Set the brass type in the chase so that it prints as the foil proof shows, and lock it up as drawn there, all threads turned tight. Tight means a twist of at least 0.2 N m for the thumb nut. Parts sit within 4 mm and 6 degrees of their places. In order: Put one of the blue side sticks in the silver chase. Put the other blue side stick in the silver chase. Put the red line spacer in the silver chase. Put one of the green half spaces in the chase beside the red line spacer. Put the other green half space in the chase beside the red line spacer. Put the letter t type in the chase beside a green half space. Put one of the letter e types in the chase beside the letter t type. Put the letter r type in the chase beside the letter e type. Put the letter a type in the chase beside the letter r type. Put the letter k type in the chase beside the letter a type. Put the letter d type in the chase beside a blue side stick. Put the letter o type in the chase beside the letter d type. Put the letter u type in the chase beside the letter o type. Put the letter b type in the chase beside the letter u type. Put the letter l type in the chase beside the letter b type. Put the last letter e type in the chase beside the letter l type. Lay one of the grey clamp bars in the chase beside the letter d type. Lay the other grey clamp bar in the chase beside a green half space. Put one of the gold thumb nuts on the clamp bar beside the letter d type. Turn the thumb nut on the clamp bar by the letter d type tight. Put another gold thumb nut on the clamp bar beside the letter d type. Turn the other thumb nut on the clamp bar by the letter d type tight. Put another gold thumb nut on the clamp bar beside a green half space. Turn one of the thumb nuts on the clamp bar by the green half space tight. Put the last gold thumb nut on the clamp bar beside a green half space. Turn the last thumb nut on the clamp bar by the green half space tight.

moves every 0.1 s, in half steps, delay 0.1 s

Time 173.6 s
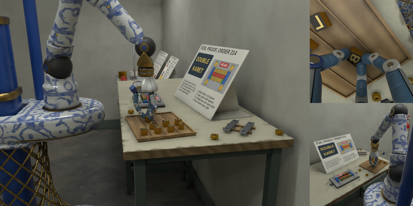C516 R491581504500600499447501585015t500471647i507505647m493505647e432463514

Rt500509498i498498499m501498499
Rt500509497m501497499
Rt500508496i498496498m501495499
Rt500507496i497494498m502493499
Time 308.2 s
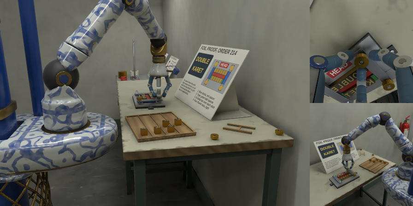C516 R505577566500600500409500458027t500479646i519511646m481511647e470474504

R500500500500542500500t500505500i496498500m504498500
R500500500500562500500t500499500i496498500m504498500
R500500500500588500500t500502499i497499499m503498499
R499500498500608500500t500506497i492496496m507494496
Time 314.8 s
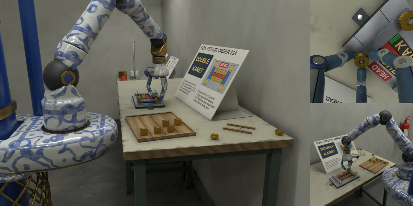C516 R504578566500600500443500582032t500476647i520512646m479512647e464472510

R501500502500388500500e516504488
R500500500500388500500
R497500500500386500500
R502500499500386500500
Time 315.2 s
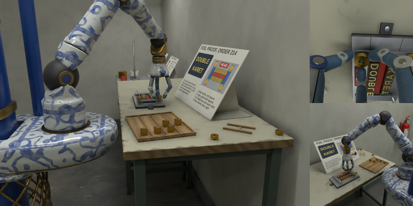C516 R504578566500600500401500515032t500476647i520512646m479512647e468474506

R500500500500394500500
R500498500501434502500
hold
R500500500
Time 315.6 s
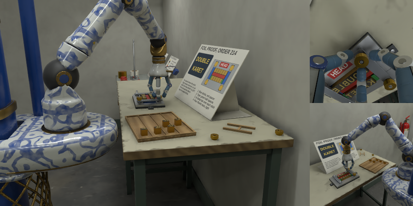C516 R505577566500600500411500455032t500476647i520512646m479512647e471475504

R498500501500500500500
hold
Rt500503500i498499500m502498500
R500500500500504500500t500505500i496498500m504497500
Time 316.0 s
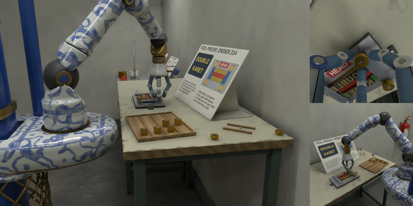C516 R505578566500600500411500455032t500476647i520512646m479512647e471475504

R500500500500510500500t500505500
R500500500500518500500t500505500i496498500m505498500
R499500498500528500500t500505500i500500501m505498500
R499500498500542500500t500501500i499500500m501499500
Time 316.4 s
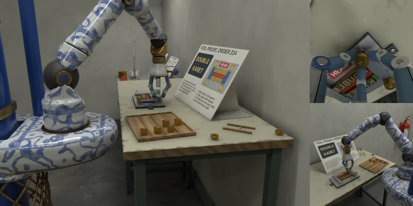C516 R504578566500600500408500461023t500481647i518510647m483510647e471475504

R500500500500560500500t500504498i493497497m506496497
R502500499499586498500t500509495i488493494m510492494
R500500497499610498500t500512494i486492493m513491492
R500498497500620500500i488492493
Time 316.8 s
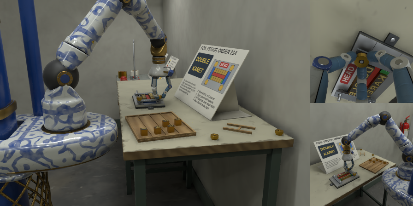C516 R504578566500600500400500504020t500482647i516510646m485510647e468474506

R500498500500622500500m512491493
R500498500500620500500i489492494
R500498500499620498500t500510495m511490493e473496523
R499498498500620500500
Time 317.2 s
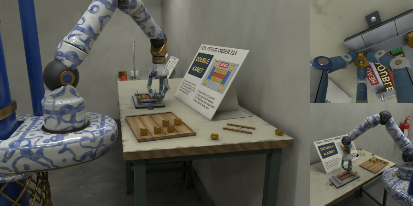C516 R505578566500600501448500585019t500483646i515509646m485510646e462472511

R499498498500620500500
R500498497498620501500
R499498498498620501500
R499498498499620498500
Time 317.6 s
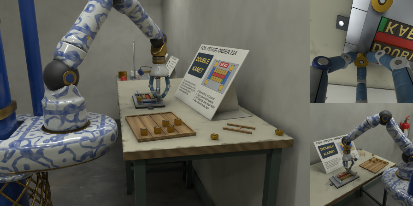C516 R505578566500600500523500597019t500482646i515509646m485509646e459472514

R499498498499620498500
R500498500500620500500
R500498500500620500500e474504522
R499498498500620500500
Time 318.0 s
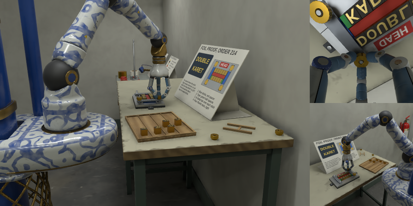C516 R505578566500600500594500534019t500482646i515509646m485509646e453473519

R498498501499618498500
R500498500499618498500t500511495i490492494m510489493
R500498500499620498500
R500498500500620500500
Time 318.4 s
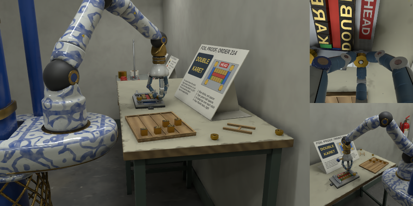C516 R505578566500600500587500450019t500482646i515509646m485508646e448474524

R500498500500622500500
R500498500500620500500
R498498501499620498500e471512528
R500498500499620498500
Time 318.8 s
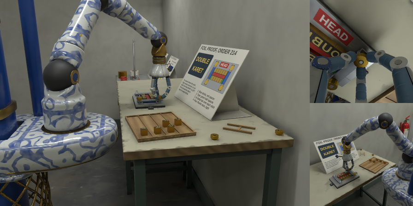C516 R504578566500600500516500401020t500482646i515509646m485508646e444476528

R501498502499612498500
R501498502500572500500
R501498502500526500500
hold
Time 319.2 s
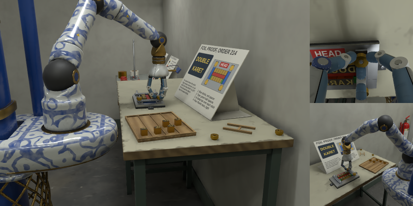C516 R504578566500600500453500412020t500482646i515509646m484508646e440478532

Ri491491495
R500500500500500500500
hold
hold
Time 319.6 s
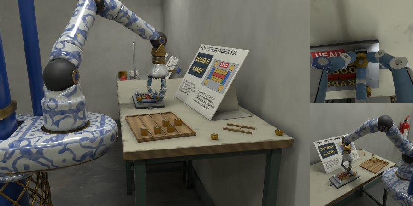C516 R504578566500600500452500412020t500482646i515509646m485508646e440478532

hold
R500500500500500500500
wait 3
Ri492492495m510491494
R501498502500496500500t500505498i496496498m505495497
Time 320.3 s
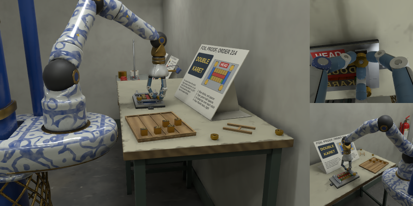C516 R504578566500600500452500412020t500482646i516509646m485508646e440478532

R503498500500492500500t500499500i500500501m500500501
R503498500500488500500i501500500m499500500
R500498500500484500500t500498500i502500500m499500500
R500498500500468500500t500498500i502500499m499500499
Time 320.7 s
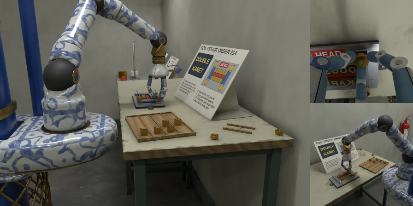C516 R504578566500600500458500409023t500481647i516511647m483510647e441477531

R500500500500448500500t500497500i503501499m498501499
R502500499500422500500t500497500i503501500m497502500
R500500500500400500500
R500498500500388500500
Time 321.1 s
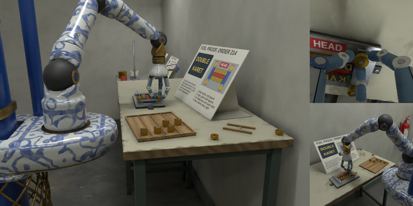C516 R505578566500600500492500400028t500478647i519511646m481510646e443476529

R500500500501386502500t500499500m499501500
R500498500501386502500m499501500
R499498498500388500500
R499500498500388500500
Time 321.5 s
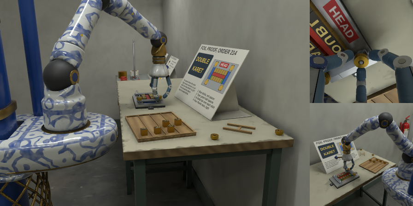C516 R505578566500600500575500434031t500476647i520512647m480512646e449474523

R500500500501388502500
R502500499501388502500
R500500500501388502500e516498485
R500498500500386500500
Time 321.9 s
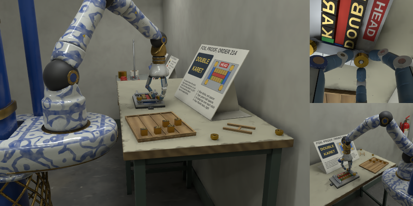C516 R505578566500600500600500499031t500476647i520512647m479512647e452473520

R500498500500388500500
R500500500500388500500
R500500500501388502500
R500500500501386502500
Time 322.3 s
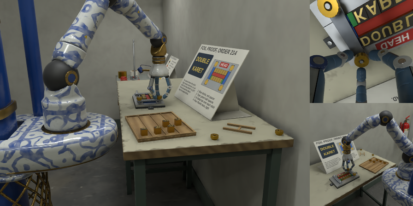C516 R504578566500600500560500580032t500476647i520512647m479512647e457472515

R500500500500388500500
R500500500500388500500
R500500500500388500500
R500498497500388500500
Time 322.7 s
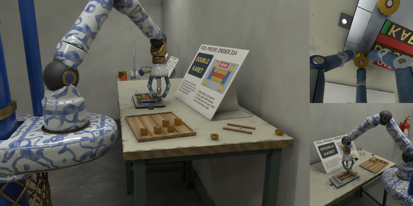C516 R504578566500600500491500600032t500476647i520512647m479512647e460472512

R499498498500388500500
R500500500498388501500
R500500500498386501500e519504488
R500500500501388502500
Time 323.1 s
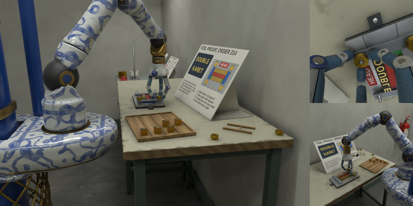C516 R504578566500600500420500561032t500476647i520512647m479512647e465473509

R498500501501388502500
R500500500500388500500
R500500500500394500500
R499500498500434500500
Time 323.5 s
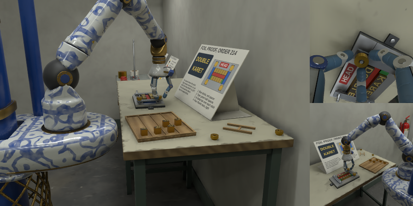C516 R505578566500600500404500473032t500476647i520512647m479512647e471475504

R500500500
hold
hold
R500498500501504502500t500503500i498499500m502499500
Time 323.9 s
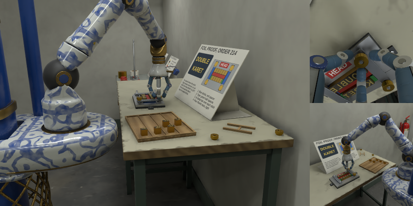C516 R504578566500600500411500455032t500476647i520512647m479512647e471475504

R500498500501508502500t500505500i496498500m504498500
R500500500500518500500t500505500
R500500500500528500500t500505500i496498500m504498500
R500500500500544500500t500505500i496497500m504498500
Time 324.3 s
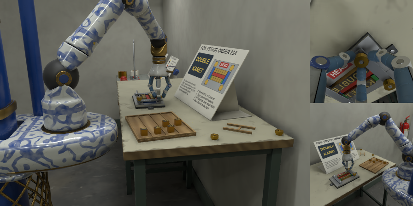C516 R504578566500600500407500463024t500481647i518510647m482510647e471475504

R500500500500562500500t500500499i499500500m504497500
R500500500499584498500t500505498i493497497m506495497
R500500500499602498500t500514492i481491489m517489489
R500500500500612500500t500523488i472485481m526483481
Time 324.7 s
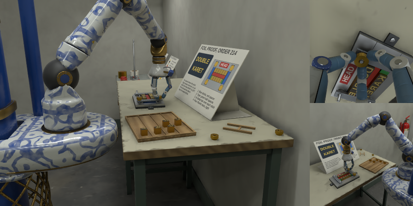C516 R504578566500600500401500513021t500482647i517509647m485510647e467473507

R500498497500614500500t500524486i471483479m527482479
R500498500500616500500m526482480e471494522
R500498500499614498500
R500496500499614498500i473483480
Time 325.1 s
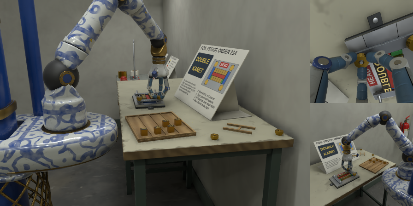C516 R504578566500600500435500576018t500483646i514509646m486510646e464473510

R500496500500616500500
R500496500500614500500
R500496500500612500500
R500496500500612500500
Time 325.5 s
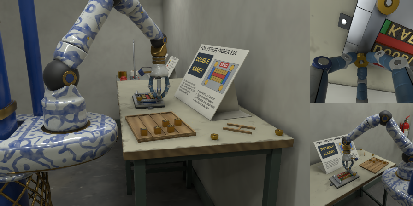C516 R505578566500600500523500597018t500483646i515508646m487511646e458472515

R499496498500614500500m523479481
R497496500500616500500i470486480m522478481
R498496501500610500500
R498496501500584500500i469488479m520477481
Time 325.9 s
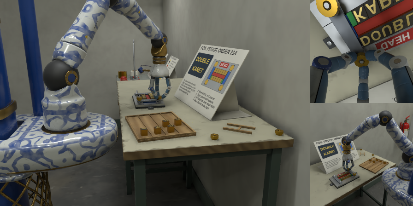C516 R505578566500600500582500557018t500483646i517506646m489512645e455472517

R500496503499554498500
R498496504499532498500
R500500500500496500500i466491478m520480483
hold
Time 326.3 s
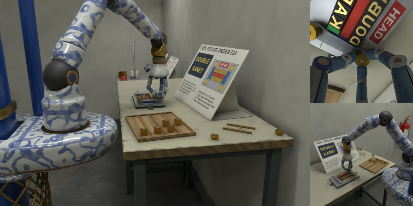C516 R505578566500600500599500516018t500483646i519505646m488508645e453472519

hold
hold
hold
R498500501500506500500
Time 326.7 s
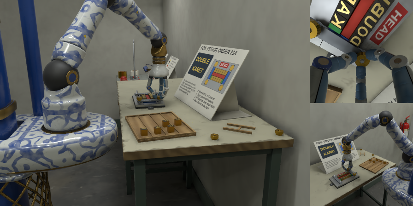C516 R505578566500600500597500523018t500483646i518506646m487506645e453472519

R498498501500512500500
R500498500500516500500t501523487i466491478m521483484
R501498502500516500500
R500500500500496500500
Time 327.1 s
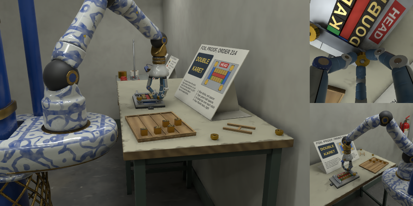C516 R504578566500600500599500514018t500484646i518506646m487507645e453472519

hold
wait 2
Rt501522487i465491477m521484484
R500500500500504500500t501522487
R500500500500508500500t501522487
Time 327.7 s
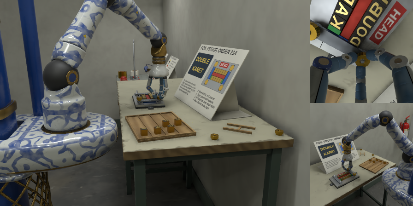C516 R504578566500600500598500519017t500484646i518507646m487506645e453472519

R500498500500514500500t501522487
R501498502500516500500t502522487
R500500500500496500500t502522487i464491477
Rt502522487
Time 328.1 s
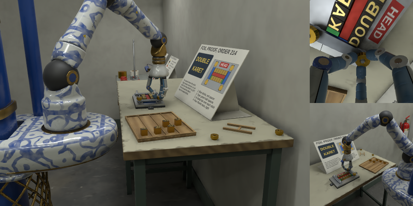C516 R504578566500600500599500512018t500484646i518507646m487507645e453472519

Rt502522487
Rt502522488i464491477m521485485
Rt502522488
R500500500500504500500t502522488
R500500500500508500500t502522487m522485484
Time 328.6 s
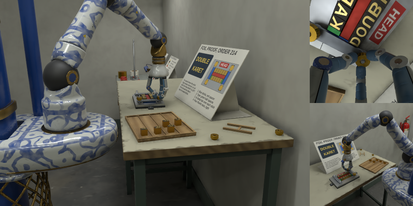C516 R504578566500600501599500516017t500484646i518508646m487507645e453472519

R501500502500514500500t502522487
R501500502500516500500t502521487
R501500502500516500500t502521487
R500500500500494500500t502521487i463492476
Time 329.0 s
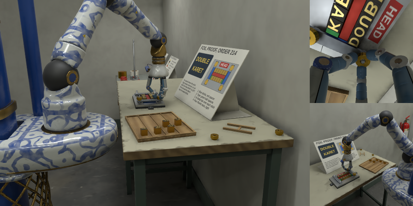C516 R504578566500600501600500507017t500485645i518507646m487508645e453472519

Rt502521488
Rt502521488
Rt502521488
Rt502521488
R500500500498500501500t501511495i481493491m512491494
R501500502498494501500t500500499i499500500m501500500
